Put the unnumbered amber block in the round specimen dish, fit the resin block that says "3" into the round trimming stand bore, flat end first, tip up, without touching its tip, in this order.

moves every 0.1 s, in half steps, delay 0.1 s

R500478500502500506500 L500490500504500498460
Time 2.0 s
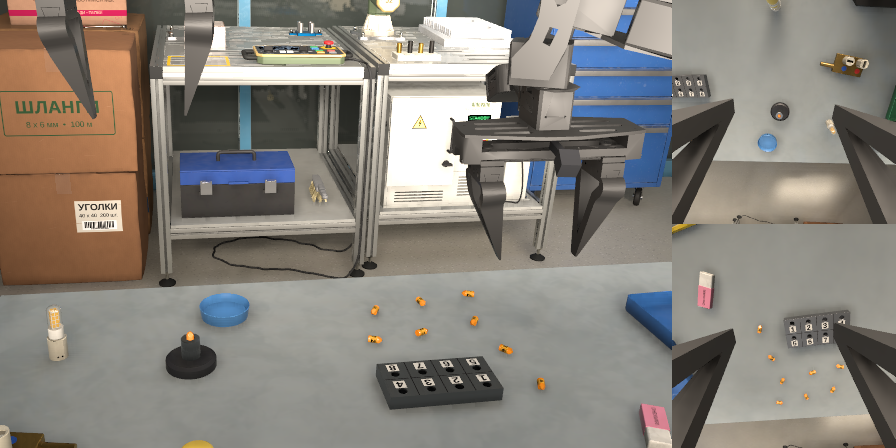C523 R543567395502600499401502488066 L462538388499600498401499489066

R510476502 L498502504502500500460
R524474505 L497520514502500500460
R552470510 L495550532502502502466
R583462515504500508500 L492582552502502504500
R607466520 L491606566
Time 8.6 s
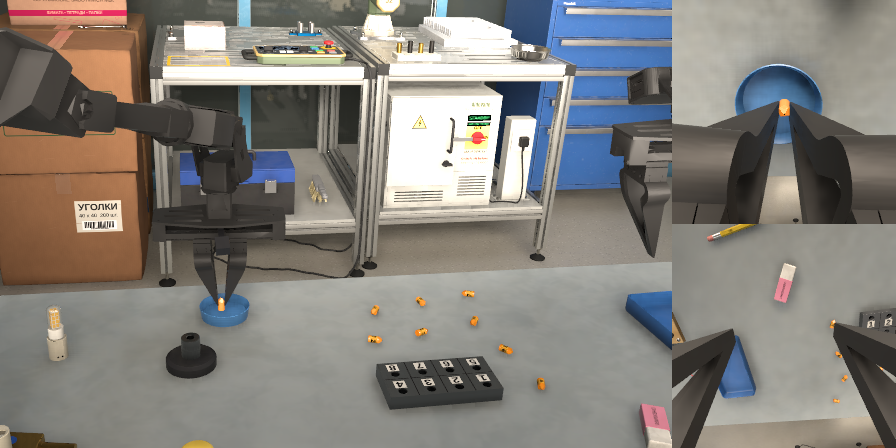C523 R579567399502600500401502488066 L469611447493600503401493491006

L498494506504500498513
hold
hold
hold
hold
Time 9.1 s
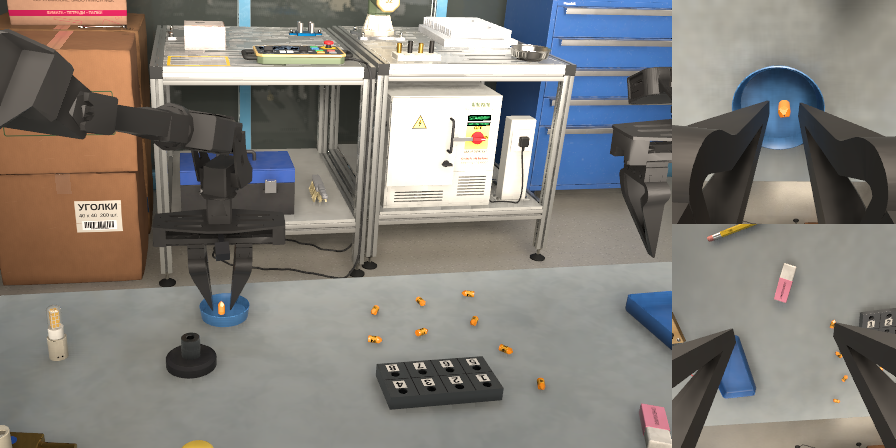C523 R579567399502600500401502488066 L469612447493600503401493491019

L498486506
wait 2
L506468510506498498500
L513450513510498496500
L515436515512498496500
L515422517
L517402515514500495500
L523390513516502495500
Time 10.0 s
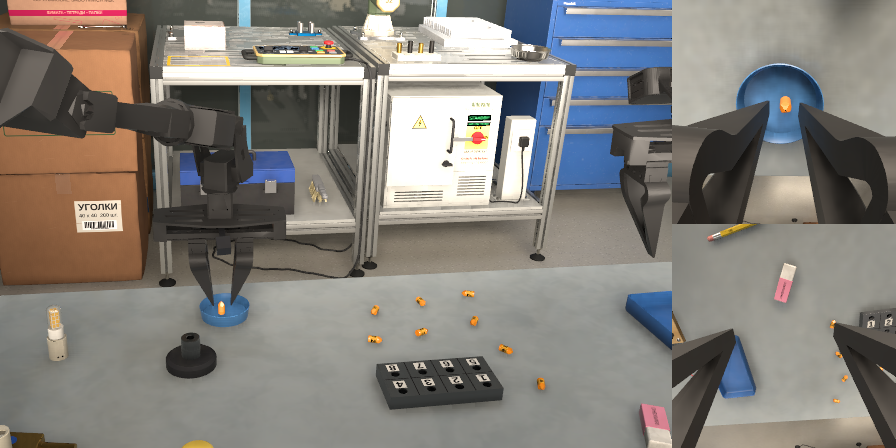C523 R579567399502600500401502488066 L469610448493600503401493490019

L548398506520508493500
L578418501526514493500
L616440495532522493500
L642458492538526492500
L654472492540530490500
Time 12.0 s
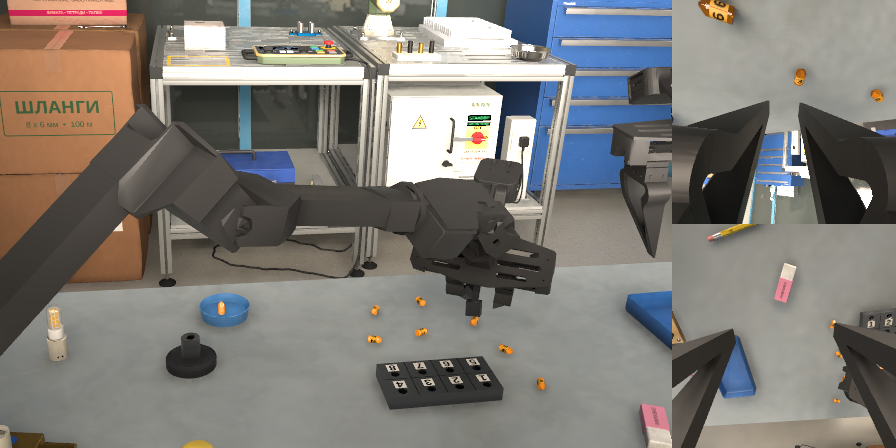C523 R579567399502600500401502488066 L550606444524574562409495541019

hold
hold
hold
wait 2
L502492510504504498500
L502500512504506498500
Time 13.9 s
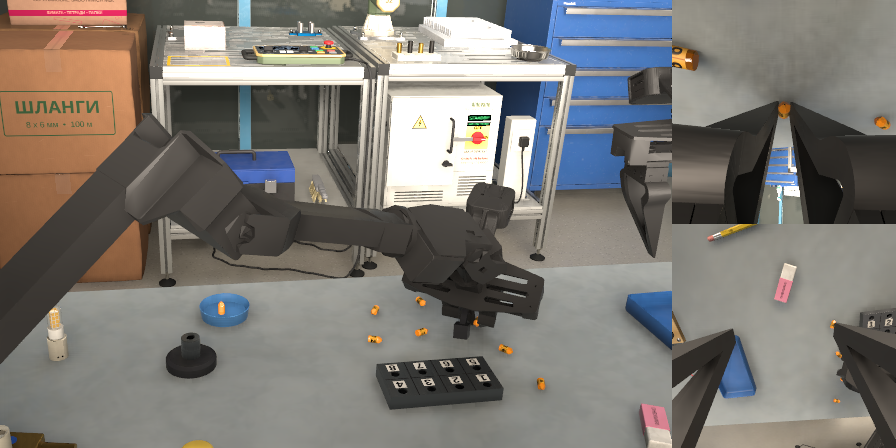C523 R579567399502600500401502488066 L549613445526574562411493545007

hold
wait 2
L494466512502498496500
L497448514504496494500
L499428516506496492500
L501412518506496490500
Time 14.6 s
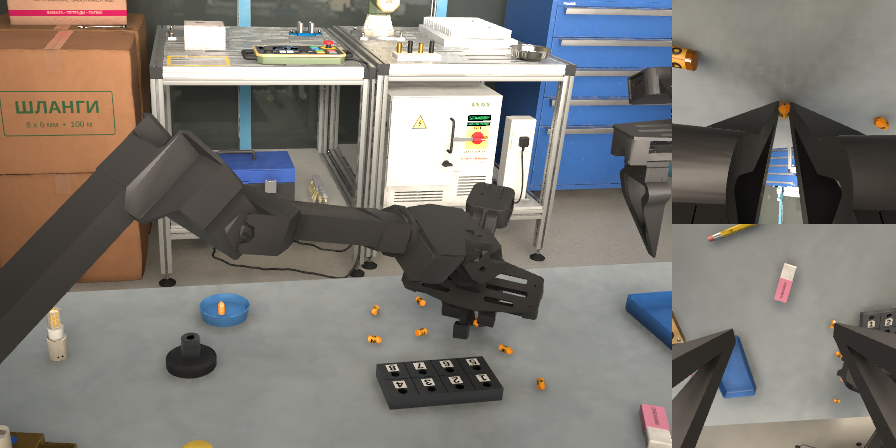C523 R579567399502600500401502488066 L549613445526574562411494545007

L491406514502494490500
L478402509494492490500
L460404506486486491500
L442414500476480489500
L430424497470476489500
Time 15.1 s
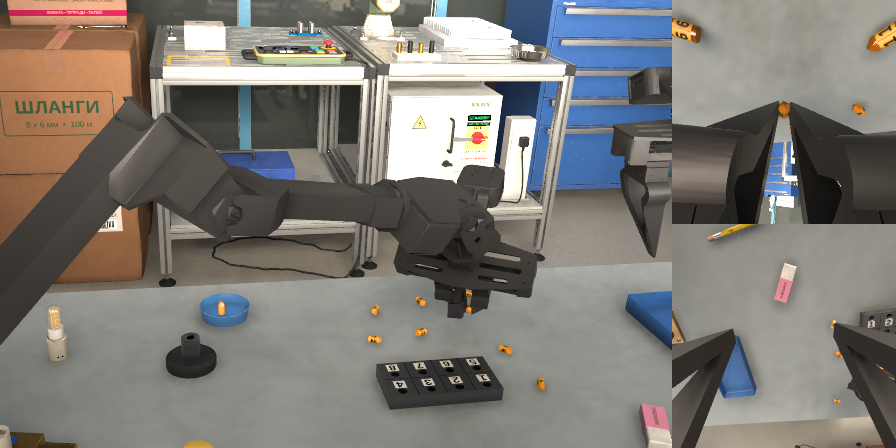C523 R579567399502600500401502488066 L545607444523579557409497540007

L424430495468476489500
L424430493468476489500
L425430489468476489500
L429430487466476489500
L431432485466476489500
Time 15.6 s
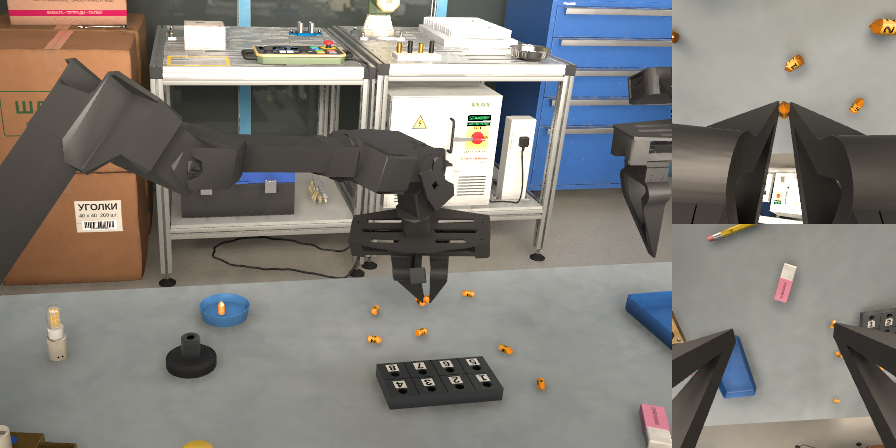C523 R579567399502600500401502488066 L530604442516591538403508524007

L435426487467476487500
L436422491469476485500
L433430489469476487500
L429444483468476489500
L427454481466476491500
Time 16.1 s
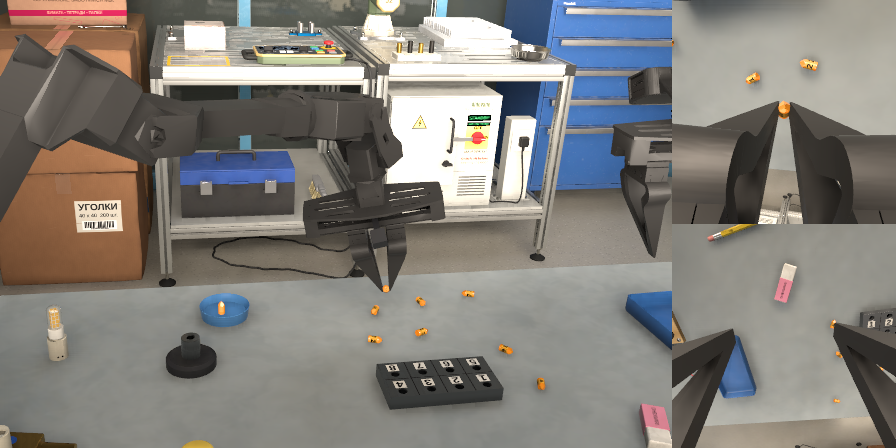C523 R579567399502600500401502488066 L516599438515598515401515505007

L429460479466474491500
L431460481466474491500
L431460483466476491500
L431470483464476491500
L429482483462476494500
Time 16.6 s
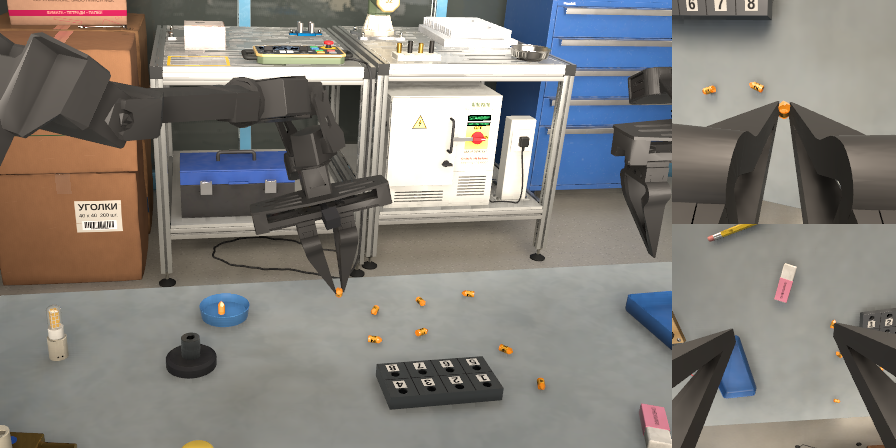C523 R579567399502600500401502488066 L502599433517598490402515484007

L429486481462476494500
L431488479462476494500
L433488477462476494500
L433486477462476494500
L433486479462476494500
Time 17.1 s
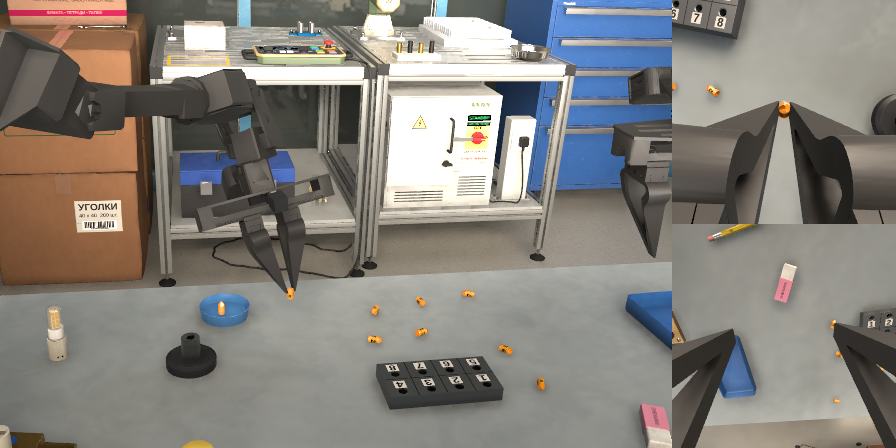C523 R579567399502600500401502488066 L488599429523592467407511465007

L433486479462476494500
L433488479462474494500
L433488477462476494500
L435490479464476495500
L439492480466480495500
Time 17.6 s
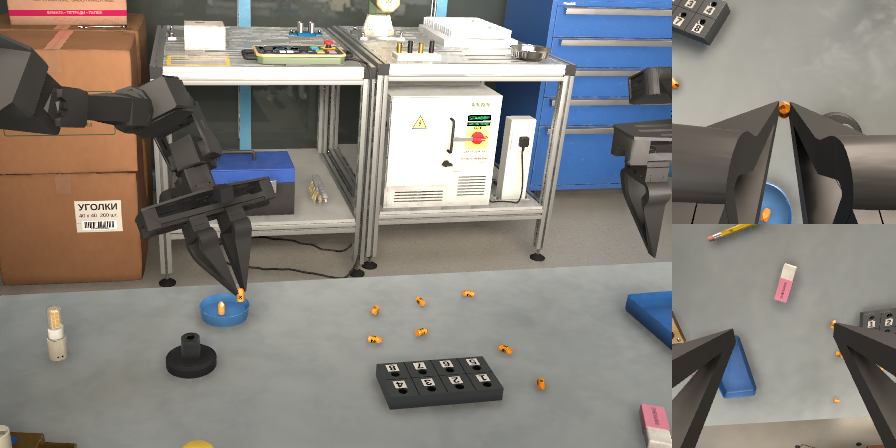C523 R579567399502600500401502488066 L475598424532579448414502449007

L449500486476486495500
L461510488486492497500
L472518491
L482520493
L486518497
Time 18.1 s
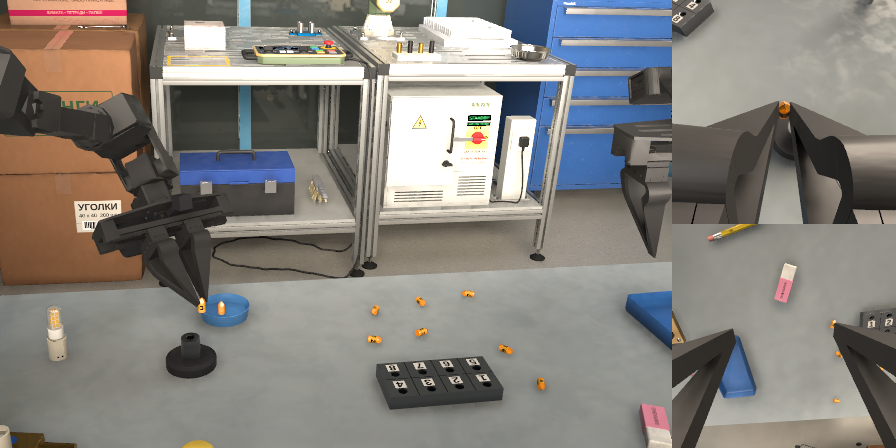C523 R579567399502600500401502488066 L466601421537571440418495443007

L488512498
hold
hold
hold
L498494504
hold
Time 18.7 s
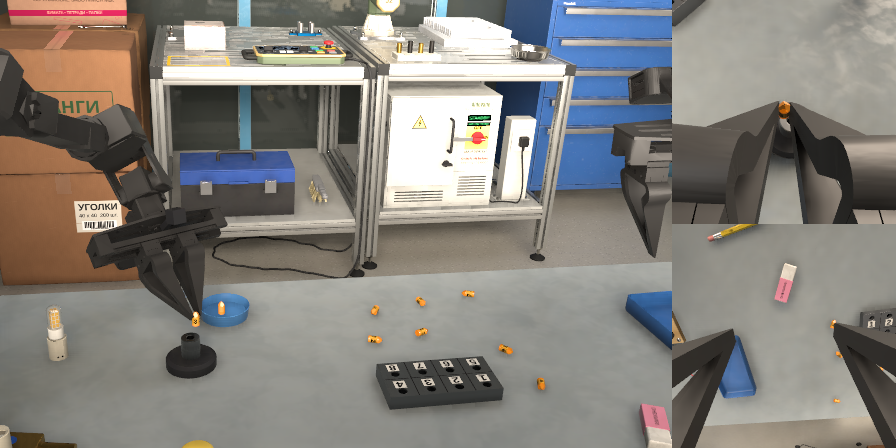C523 R579567399502600500401502488066 L465604420537571440418495443007

hold
hold
hold
L496498502500500496500
L494504500500500494500
L492508498
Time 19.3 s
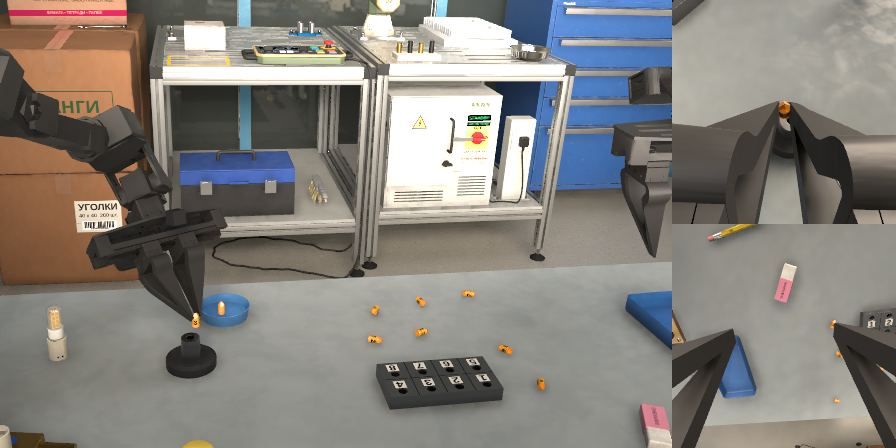C523 R579567399502600500401502488066 L465604420537571440418495443007

L490506498500498494500
L492502500
L494498502500498496500
hold
hold
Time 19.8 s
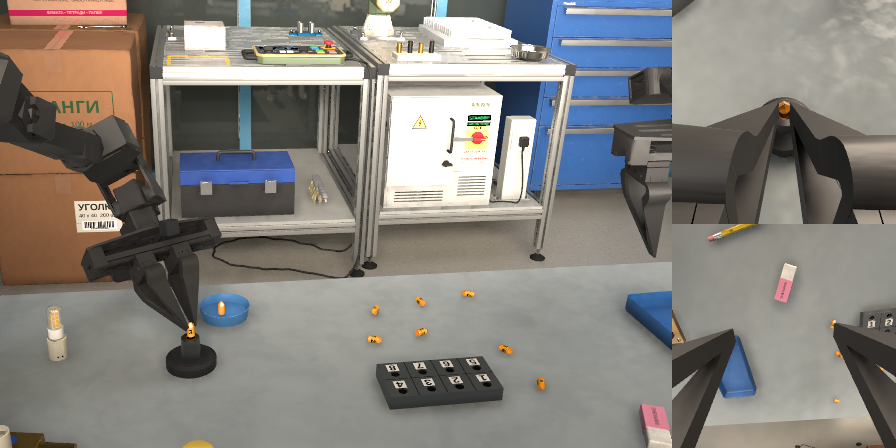C523 R579567399502600500401502488066 L463607420539569439418496443007

hold
L500492502
L500492500
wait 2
L500490502502500498500
hold
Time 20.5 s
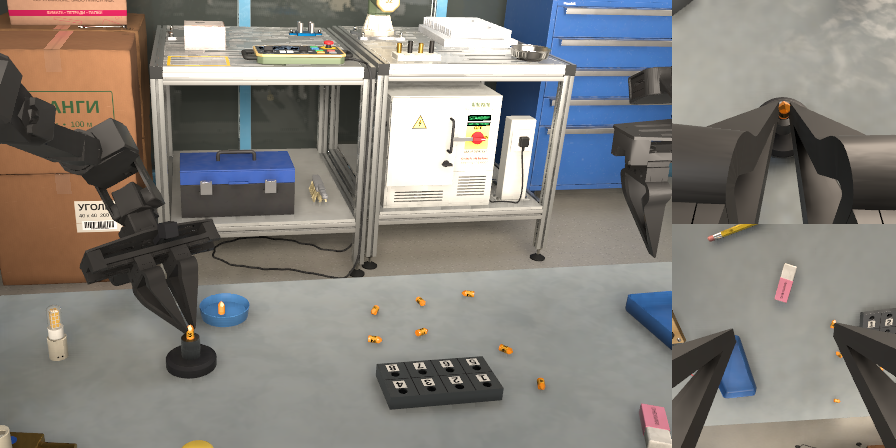C523 R579567399502600500401502488066 L463607419539568439418496443007

hold
L500492502
L500494502
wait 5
L500494502
hold
L500496502
hold
hold
hold
hold
L498492502502500498517
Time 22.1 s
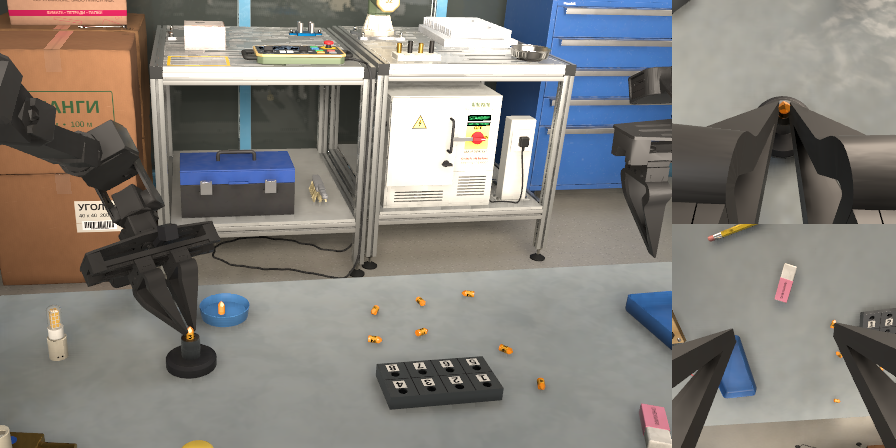C523 R579567399502600500401502488066 L463608419539568439418496443007

hold
hold
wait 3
L498486506504500498500
L498474512506498498500
L499464516508498498500
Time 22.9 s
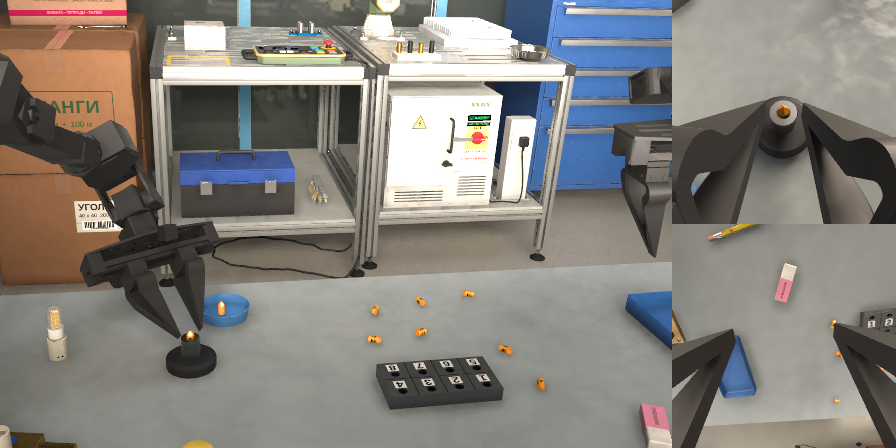C523 R579567399502600500401502488066 L463608419539568438418496443024

L499458518
L495444524510498500500
L489426530
L480412539508496500500
L470406549506496500500
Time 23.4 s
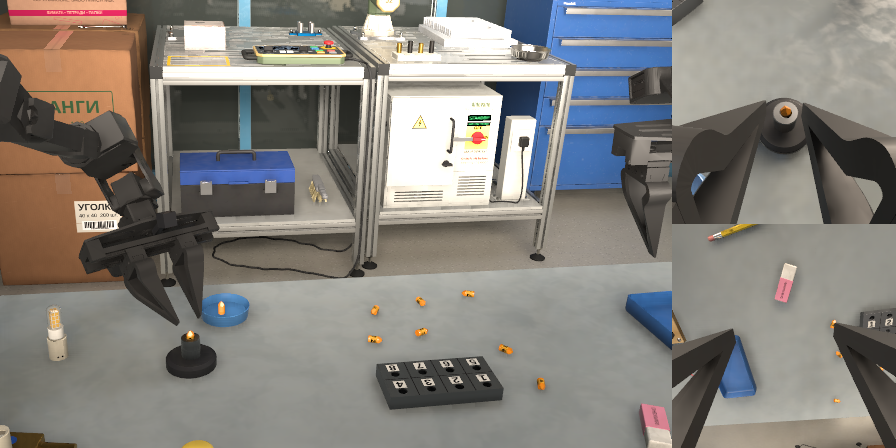C523 R579567399502600500401502488066 L463604421539568438418495443024

L466410551506494500500
L468426545
L477448533
L487464521
hold
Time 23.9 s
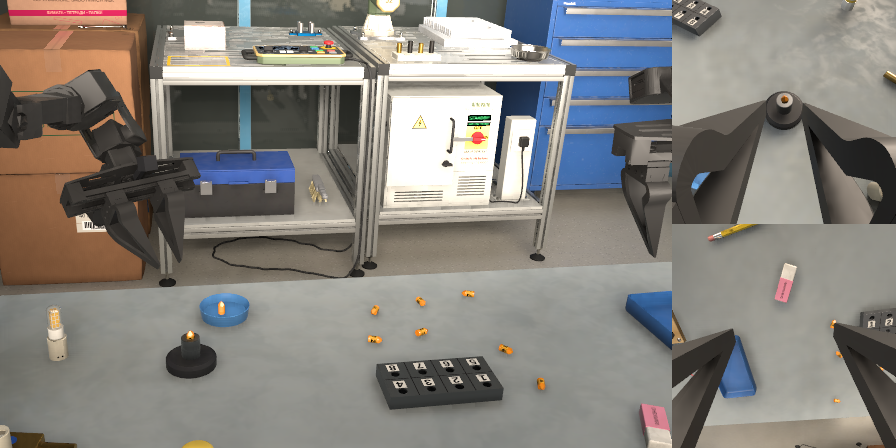C523 R579567399502600500401502488066 L457591428540569440420495441024

L498482508
hold
hold
hold
hold
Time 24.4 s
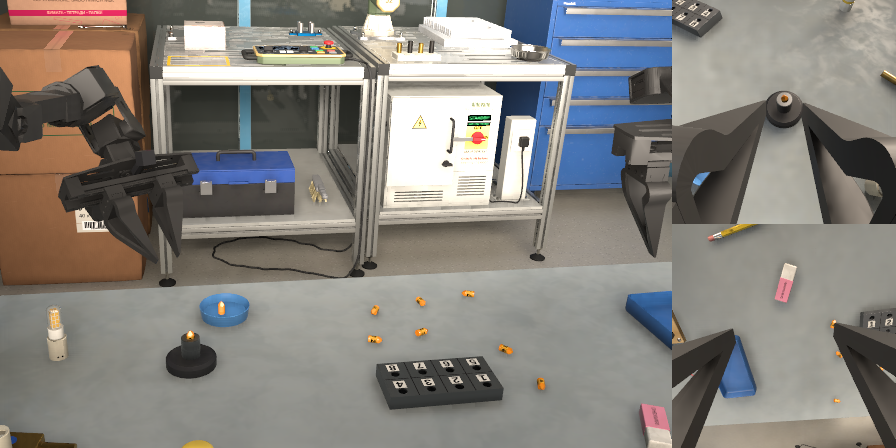C523 R579567399502600500401502488066 L457591429540569440419495441024

hold
hold
hold
hold
hold
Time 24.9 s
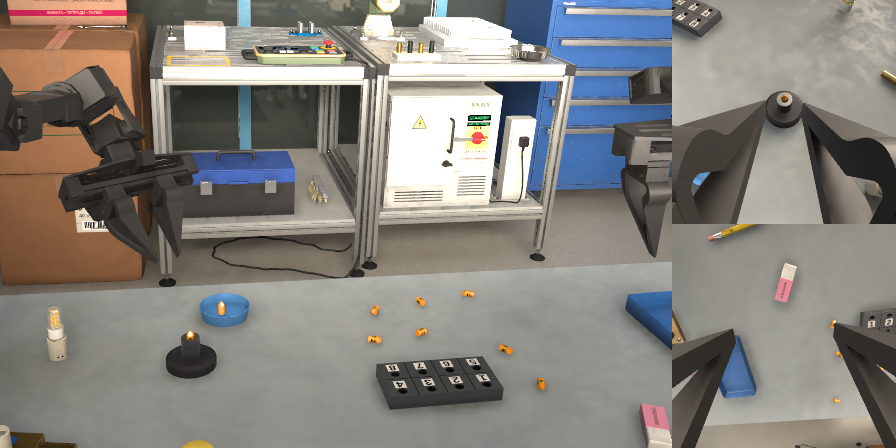C523 R579567399502600500401502488066 L457591429540569440419495441024

done
